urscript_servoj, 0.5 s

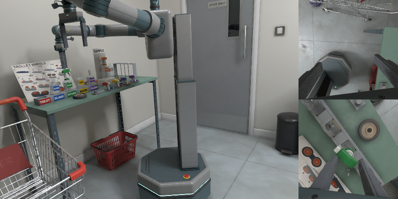R joints 93 14 -89 62 -89 93 -139, 745 -75 1066, 0 0 -100, -14 99 0, 52. L joints 111 58 -86 113 -71 105 -57, 510 329 1217, 0 0 -100, 90 -43 0, 128. Torso joints 773. Base. Camera 105 1580 1222, 2 -96 -26, -100 0 -8
servoj([1.6210, 0.2367, -1.5523, 1.0892, -1.5448, 1.6156, -2.4246]) # right
rq_move(152) # right
servoj([1.9364, 1.0110, -1.5073, 1.9781, -1.2425, 1.8299, -1.0014]) # left
rq_move(0) # left
set_torso([0.773])
set_base([0.000, 0.000, 0.0000])

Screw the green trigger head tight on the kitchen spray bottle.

servoj([1.5803, 0.2380, -1.5621, 1.0941, -1.5694, 1.5821, -2.9271]) # right
set_base([0.000, 0.000, -0.0001])
